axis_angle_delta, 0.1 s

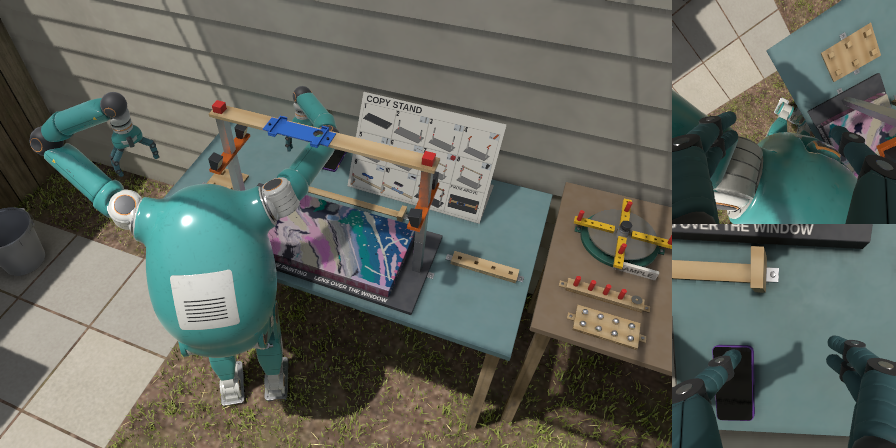R 609 -316 798, -19 9 -98, 39 92 1, 96, tips 0 -57 146, 12 56 147, -12 56 147. L 232 202 1136, 5 3 -100, 47 -88 0, 104, tips 0 62 145, 12 -60 147, -12 -60 147. Base. Camera -1169 -352 2346, 66 -3 -75, -9 -99 -4

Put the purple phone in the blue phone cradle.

right position: 1.2 -4.8 -0.9; rotation: -0.42 -0.89 -0.21 4.8; gripper: 9.6; thumb: 0.0 0.0 0.0; index: 0.0 0.0 0.0; middle: 0.0 0.0 0.0
left position: 0.0 0.0 0.0; gripper: 10.5; thumb: 0.0 0.0 0.0; index: 0.0 0.0 0.0; middle: 0.0 0.0 0.0
base: 0.0 0.0 0.0
